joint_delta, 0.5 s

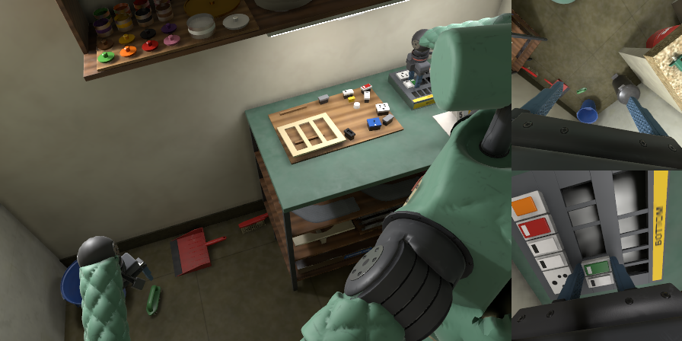R joints 17 82 -47 70 93 -59 -72, 533 -934 880, 0 0 -100, -82 57 0, 45. L joints 28 68 -30 112 72 -97 32, 649 499 1094, 0 0 -100, 0 100 0, 110. Torso joints 885. Base. Camera 16 539 2076, 49 -43 -76, -76 -64 -12

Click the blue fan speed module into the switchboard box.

R501503501503502496501517 B500500500
